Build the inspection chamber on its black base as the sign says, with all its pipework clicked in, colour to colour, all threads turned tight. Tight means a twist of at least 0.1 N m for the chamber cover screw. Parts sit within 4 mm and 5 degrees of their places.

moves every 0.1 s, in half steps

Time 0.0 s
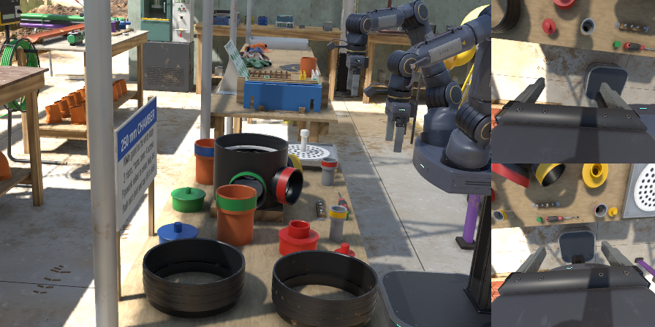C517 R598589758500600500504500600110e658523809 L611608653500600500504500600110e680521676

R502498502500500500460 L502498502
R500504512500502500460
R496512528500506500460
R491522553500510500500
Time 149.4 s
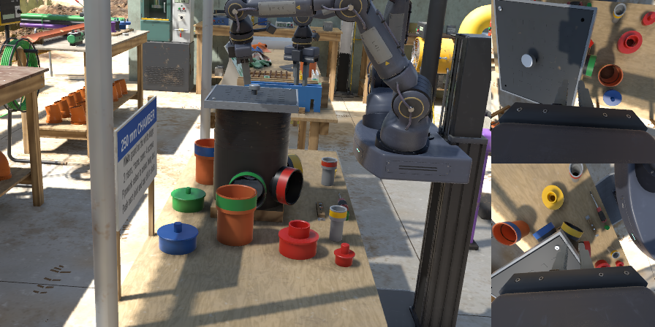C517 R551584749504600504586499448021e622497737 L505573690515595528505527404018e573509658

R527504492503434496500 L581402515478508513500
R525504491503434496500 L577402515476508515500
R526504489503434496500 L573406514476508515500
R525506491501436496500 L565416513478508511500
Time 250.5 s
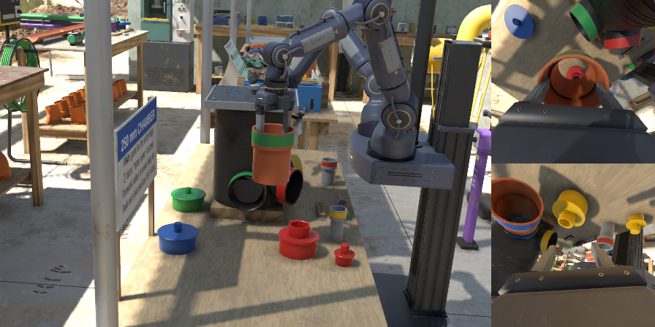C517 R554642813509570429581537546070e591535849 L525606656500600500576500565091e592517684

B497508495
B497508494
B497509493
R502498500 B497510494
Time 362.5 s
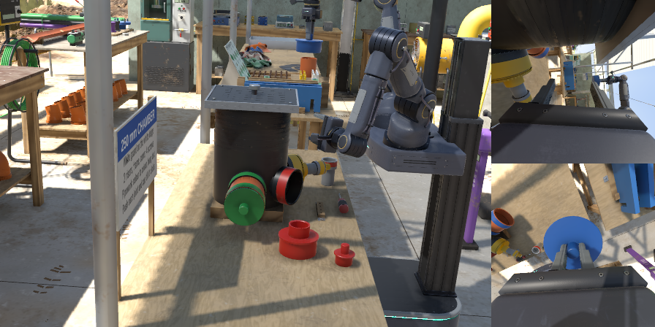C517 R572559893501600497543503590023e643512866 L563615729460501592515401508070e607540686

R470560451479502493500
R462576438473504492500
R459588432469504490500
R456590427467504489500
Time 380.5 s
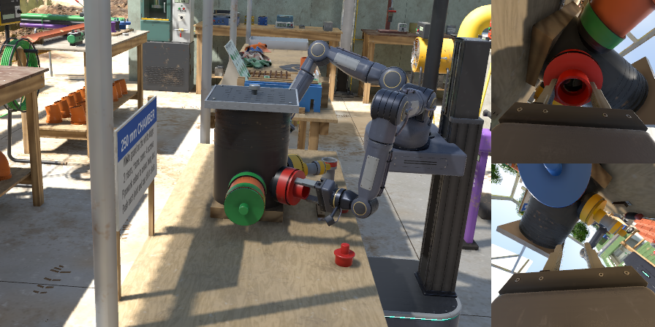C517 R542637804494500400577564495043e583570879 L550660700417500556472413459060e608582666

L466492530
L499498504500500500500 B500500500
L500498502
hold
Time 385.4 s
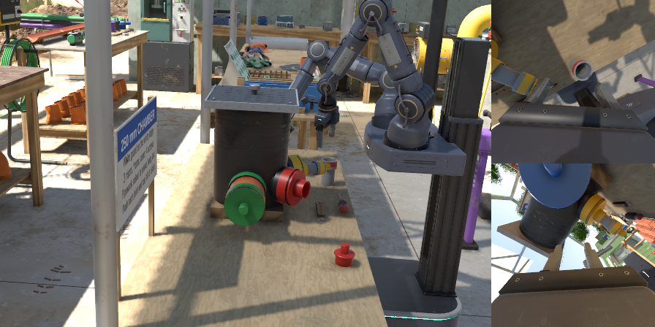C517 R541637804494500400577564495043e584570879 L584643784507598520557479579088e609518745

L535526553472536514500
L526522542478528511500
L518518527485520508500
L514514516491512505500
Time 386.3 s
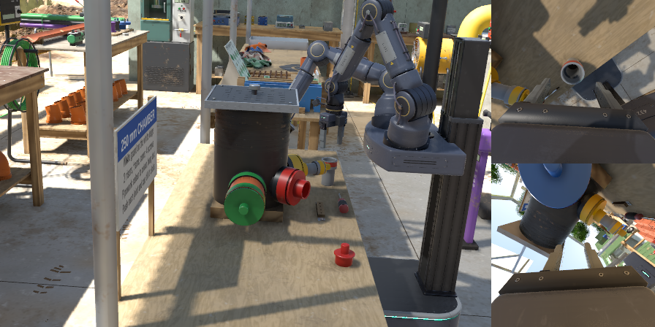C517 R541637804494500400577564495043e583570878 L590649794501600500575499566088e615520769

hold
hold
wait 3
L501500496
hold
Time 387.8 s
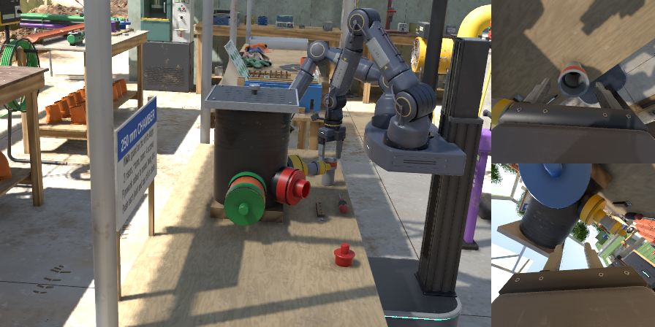C517 R541637805494500400577564495043e584570878 L590665794500600500575500566088e607530778

L502552498
L502538498
L502518498
hold
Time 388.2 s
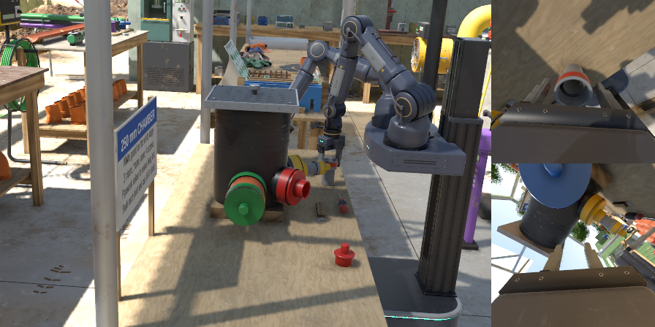C517 R541637805494500400577564495043e584570879 L590672794500600500575500566088e602537783

hold
L500498498500500500460
L500500498500500500460
L500500498500500500460
L502500498500500500460
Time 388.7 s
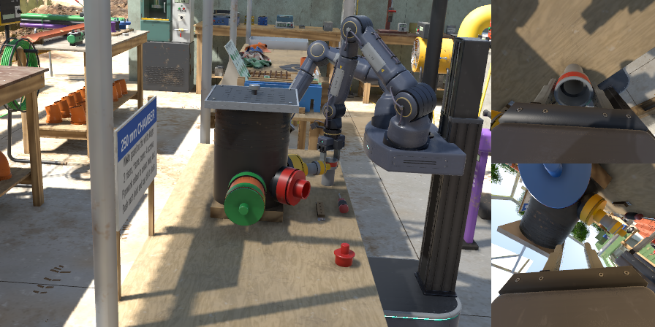C517 R541637805494499400577564495043e584570879 L590672794500600500575500566062e602537783

L502498500500500500460
L502498500502500500490
L502498498502500500490
L502498498500500500490
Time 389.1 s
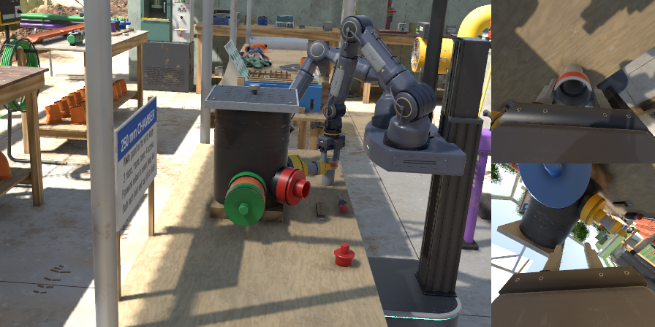C517 R541637805494499400577564495043e584570879 L590672794500600500575500566061e602537782

hold
hold
L500500498
hold
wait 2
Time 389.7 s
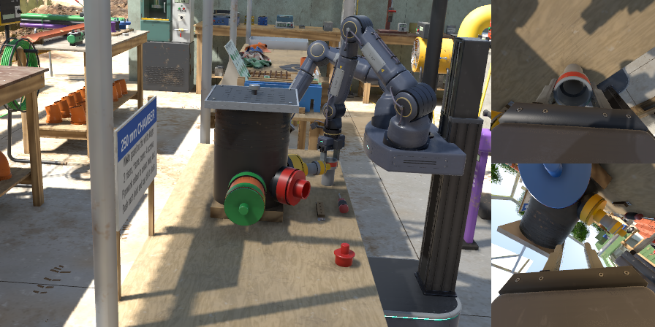C517 R541637805494499400577564495043e584570879 L590672794500600500575500566061e602537783

L502480498
L502460498
L501434494502498500500
L502420488504496499500
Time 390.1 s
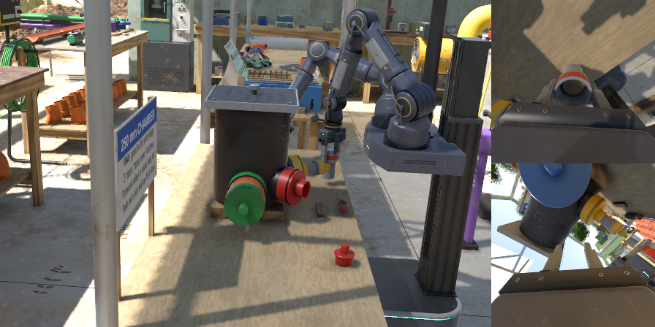C517 R541637805494499400577564495043e584570879 L590662794500600501575499566061e606531778

L502416472513488496500e525438411
L502426456519482495500e510446384
L500438443525476493500e495458360
L501450437527474492500e493474350
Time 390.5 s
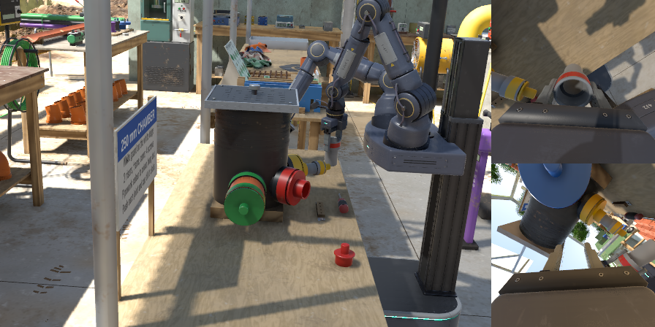C517 R541637804494499400577564495043e583570878 L590648785503599516565486575061e609519755

L501458437530474490500e500486353
L500462441527476492500e513494364
L500464443525476491500e525498378
L500464443525476491500e538500390
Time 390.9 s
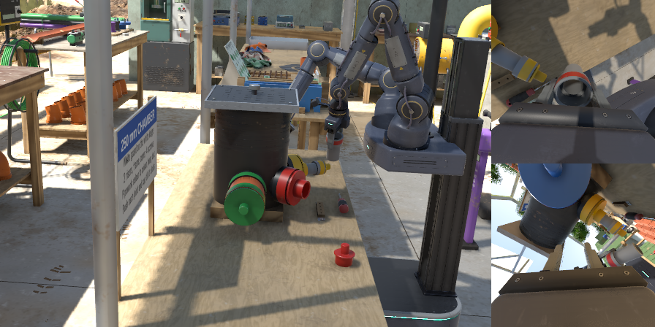C517 R541637804494500400577564495043e583570879 L589640773504594535550468581061e611517727

L500462445527476492500
L498462443527476494500
L499462437529474494500
L498464431531472492500
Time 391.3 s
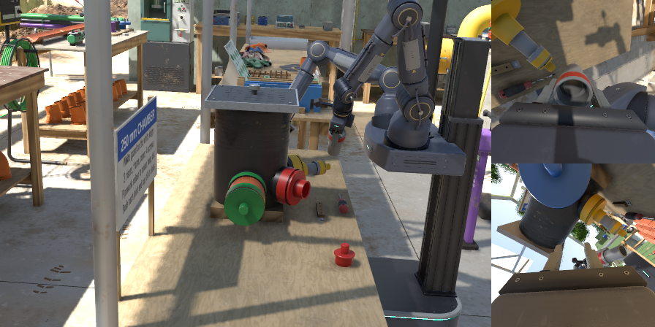C517 R541637804494500400577564495043e584570879 L589633760501585553533449580061e623517710

L495468421536468491500
L492472412540464491500
L492480400543458494500
L491490394545456496500
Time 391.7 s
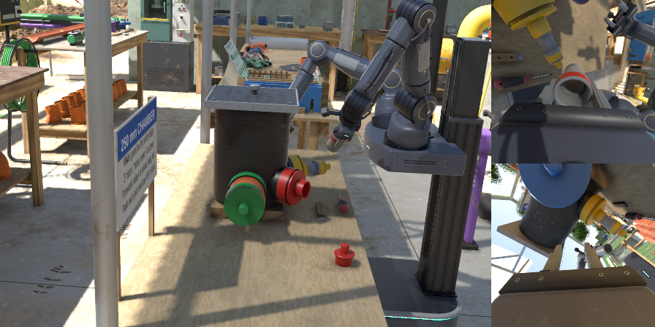C517 R541637804494500400577564495043e583570878 L587628742487566574510427567061e630518702

L491504390547454498500
L489516387544454500500
L490530385544452502500
L487542387542452502500
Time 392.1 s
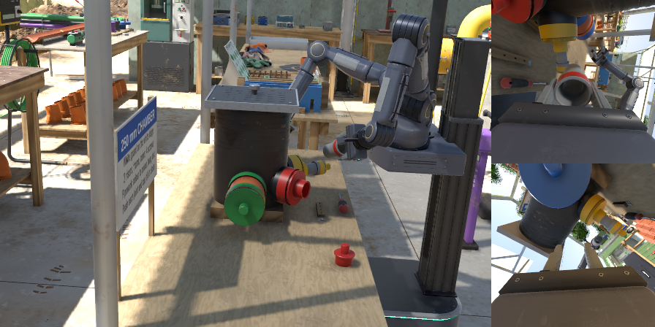C517 R541637804494500400577564495043e583570878 L584632718461541583492409541061e623530687

L488554385542452504500
L489558389540452506500
L491560392539454508500
L490556398538456505500
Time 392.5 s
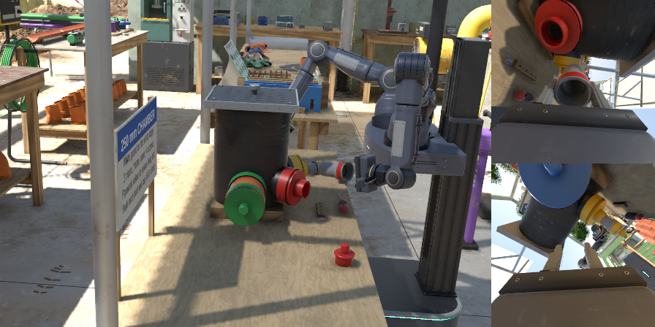C517 R541637804494500400577564495043e583570878 L582644695434516573487401510061e622555668

L488552412532462504500
L484548429528466504500
L475546462522476503500e503578478
L466550485516482502500e488572488
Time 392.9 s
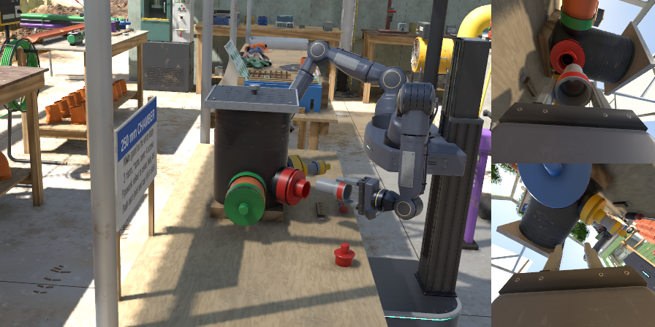C517 R541637804494500400577564495043e583570878 L578655682419502559490401489061e626574659

L465542505510490499500e484550496
L472528512506494499500
L484514512
hold
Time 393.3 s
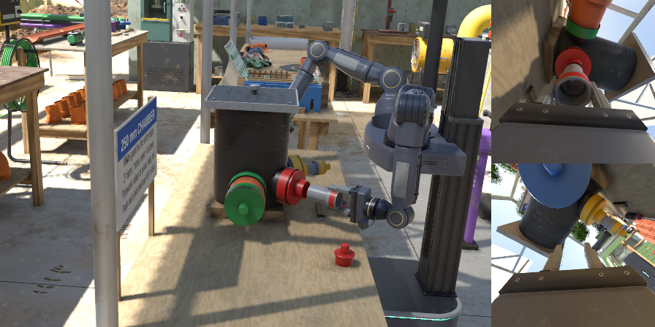C517 R541637804494500400577564495043e583570878 L573660684417500556490402485061e623582659

hold
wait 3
L501496504
hold
hold
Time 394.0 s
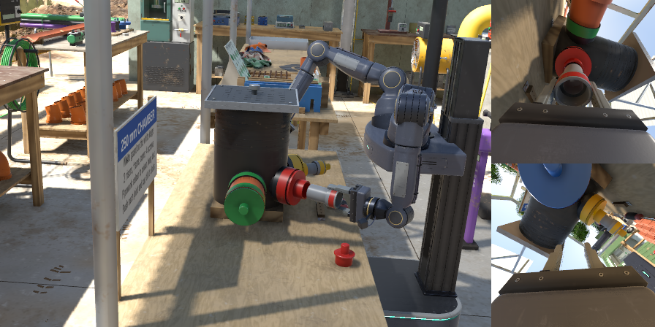C517 R541637804494500400577564495043e583570878 L573660684417500556490402485061e623582659

hold
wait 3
L495498505
L488498511498500500500
L486498514
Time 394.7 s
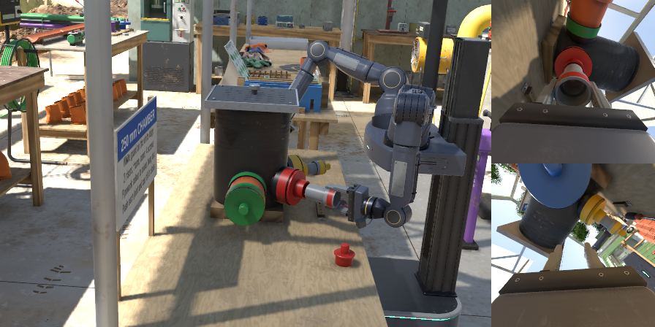C517 R541637804494500400577564495043e583570878 L571660685417501556490402486061e622582659

L486498512
L486498512
L488498511
L493498507
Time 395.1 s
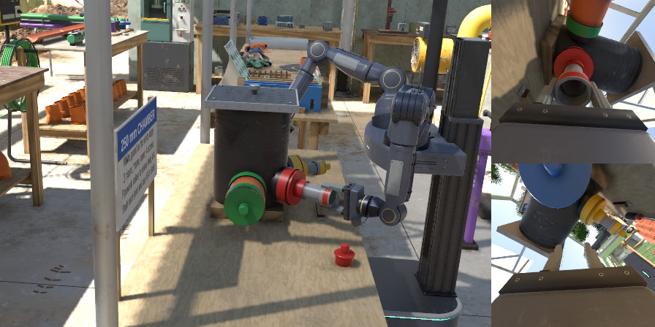C517 R541637804494500400577564495043e583570878 L569660687417501556490402486061e621582660

hold
hold
hold
L490498511
L477498519
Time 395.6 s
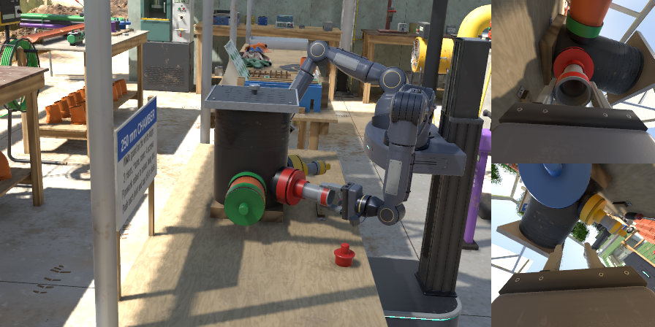C517 R541637804494500400577564495043e583570878 L567660689417501556490402486061e620582660

L470496524500502500500
L471494522
L473494522502502502500
L466494528
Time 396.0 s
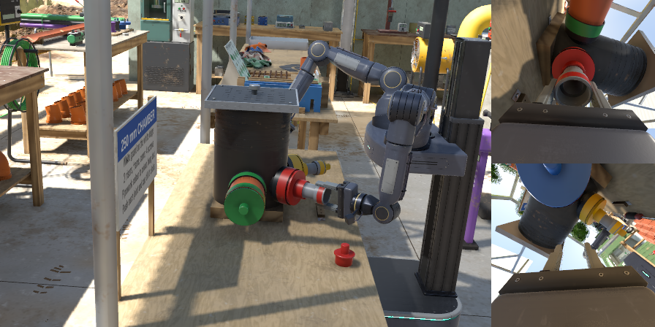C517 R542637803494500400577564495043e583571878 L565660690417501556490402486061e619581661

L466494528
hold
L497498504500500500500 B500500500
hold
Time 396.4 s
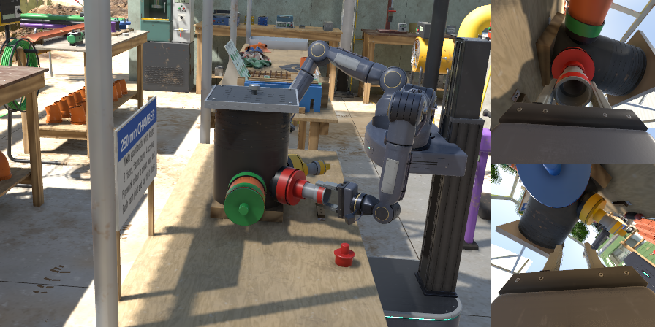C517 R541637804494500400577564495043e583571878 L565660690417501556490402486061e619581661

L497500504
hold
hold
L497498504
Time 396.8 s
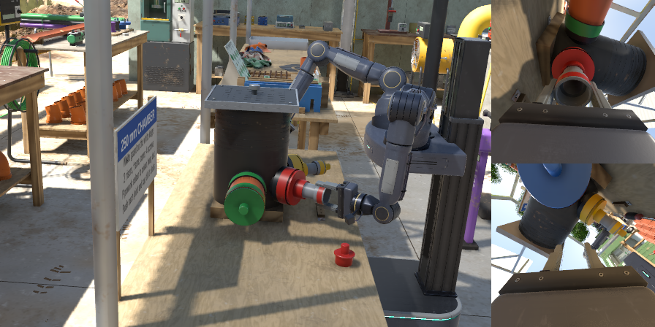C517 R541637804494500400577564495043e583571878 L565660690417500556490402486061e619582660

L499498504
L502498502
L504498501
L506498499
hold
L508498497
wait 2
L508498497498502498521
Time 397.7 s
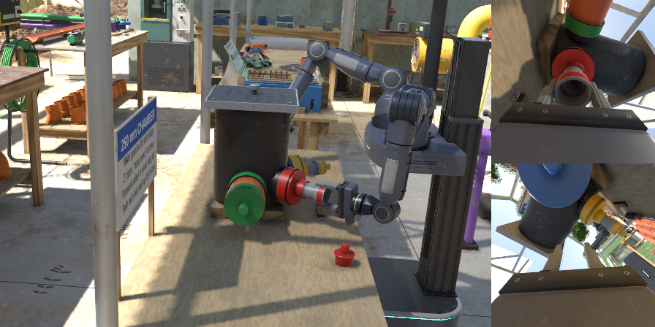C517 R541637804494500400577564495043e583570878 L565660690417501556490402486061e619581660

hold
hold
L504498499500500500500
hold
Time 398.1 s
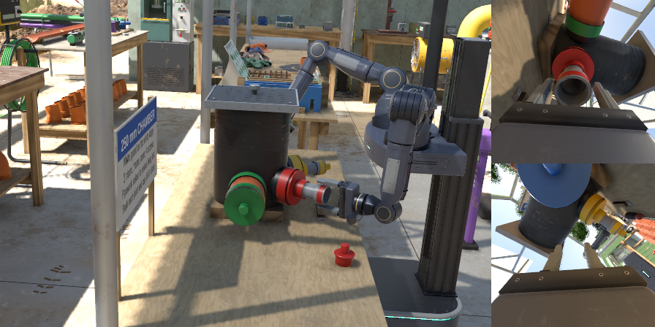C517 R542637804494500400577564495043e583570878 L566660689417501556489402486082e620581660

hold
hold
hold
L517498492
L531498482
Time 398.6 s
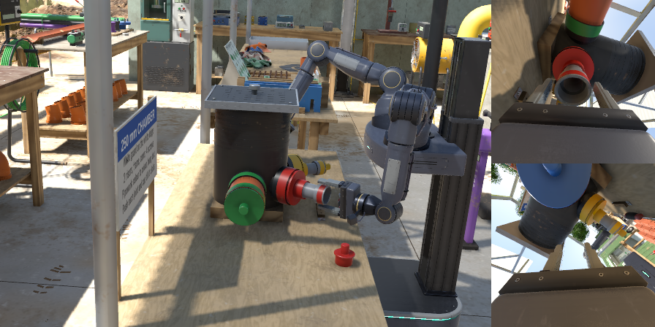C517 R541637804494500400577564495043e583570878 L567660688417501556489402486082e620581660

L547498470
L551498465498500498500
L539492465499500494500
L519486466498498488500
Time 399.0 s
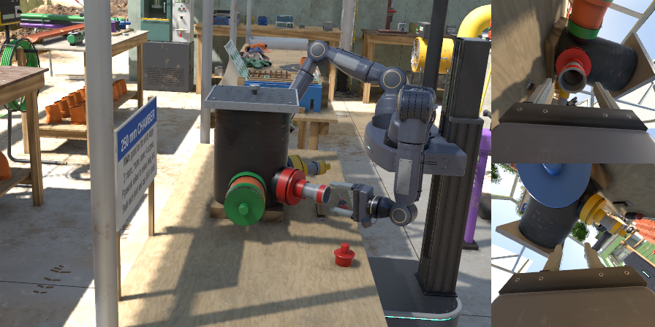C517 R542637804494500400577564495043e583570878 L575659681417504556486402486082e625580659

L497478461497496477500
L486470454495496467500
L478462442494494455500
L477456430493492447500
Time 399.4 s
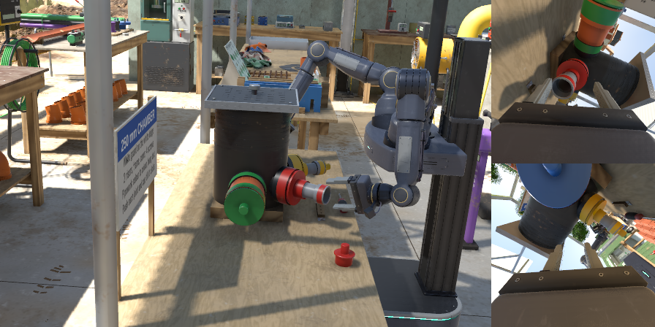C517 R541637804494500400577564495043e583570878 L572653670419528552461409489082e623565663

L480460427490490442500
L486472425486488441500
L494486424482486441500
L504498426480484441500
